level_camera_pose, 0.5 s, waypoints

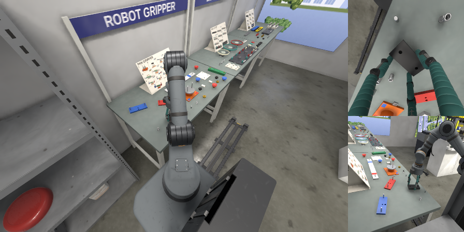R -7 758 618, 0 100 0, -83 0 -56, 76. Base. Camera 792, 0 77 64, 100 0 0
R498689405500600500417500444076 B500500500

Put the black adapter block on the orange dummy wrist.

R485670399500600500401500516065
